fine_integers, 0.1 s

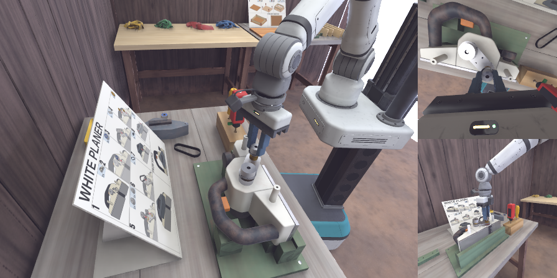R 485 423 177, 0 1 -100, 54 -84 0, 24. Base. Camera 620 842 537, -3 -78 -63, -100 0 4
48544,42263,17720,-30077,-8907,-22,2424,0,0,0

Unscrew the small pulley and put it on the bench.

48662,42095,18150,-30231,-8373,-19,1438,13,1,2
